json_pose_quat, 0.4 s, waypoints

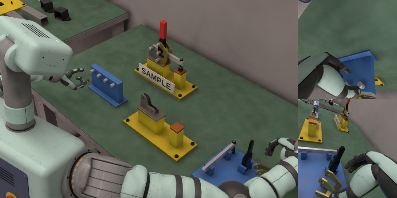R 515 -507 130, -22 27 -94, 79 62 0, 53, tips 13 7 105, 18 72 105, 4 72 105. L 556 272 95, 99 -16 -7, 15 60 79, 20, tips 13 -17 105, 12 -62 105, 5 -36 63. Base. Camera -344 -616 1034, 64 41 -65, 55 -84 1
{"right": {"position": [0.515, -0.507, 0.130], "rotation": [0.161, -0.431, -0.885, -0.077], "gripper": 0.053, "thumb": [0.013, 0.007, 0.105], "index": [0.018, 0.072, 0.105], "middle": [0.004, 0.072, 0.105]}, "left": {"position": [0.556, 0.272, 0.095], "rotation": [0.634, 0.372, 0.630, 0.251], "gripper": 0.020, "thumb": [0.013, -0.017, 0.105], "index": [0.012, -0.062, 0.105], "middle": [0.005, -0.036, 0.063]}, "base": [0.000, 0.000, 0.000]}

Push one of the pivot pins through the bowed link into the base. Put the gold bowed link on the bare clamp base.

{"right": {"position": [0.515, -0.506, 0.126], "rotation": [0.155, -0.430, -0.886, -0.074], "gripper": 0.052, "index": [0.018, 0.070, 0.105], "middle": [0.004, 0.071, 0.105]}, "left": {"position": [0.561, 0.271, 0.094], "gripper": 0.019, "thumb": [0.013, -0.018, 0.105], "index": [0.012, -0.060, 0.105], "middle": [0.005, -0.036, 0.062]}}
